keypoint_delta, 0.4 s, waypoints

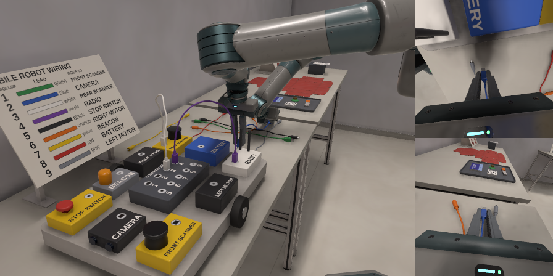R 287 526 1458, 37 51 77, 90 0 -43, 16. L 114 478 1108, 8 98 15, -89 0 46, 16. Base. Camera 542, 0 39 92, 100 0 0

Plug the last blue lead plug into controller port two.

R501489499511508489482508503 L500498500515498495487499510 B500500500
